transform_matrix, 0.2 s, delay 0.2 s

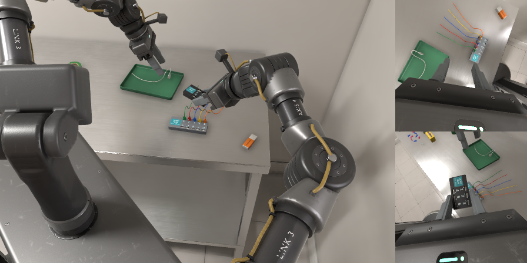R 505 254 1078, -17 72 -67, 97 25 1, 39. L 515 477 1050, 33 -28 -90, -62 -78 2, 52. Camera 32 -301 1741, 43 52 -74, 78 -63 1
right matrix: -0.174 0.969 -0.174 0.505 0.652 0.246 0.717 0.254 0.738 0.011 -0.675 1.078; gripper: 0.039
left matrix: 0.708 -0.623 0.333 0.515 -0.554 -0.782 -0.285 0.477 0.438 0.017 -0.899 1.050; gripper: 0.052

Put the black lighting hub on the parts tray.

right matrix: -0.174 0.969 -0.173 0.505 0.652 0.245 0.717 0.254 0.738 0.012 -0.675 1.078; gripper: 0.030
left matrix: 0.497 -0.829 0.255 0.491 -0.724 -0.559 -0.404 0.404 0.478 0.017 -0.878 1.107; gripper: 0.056
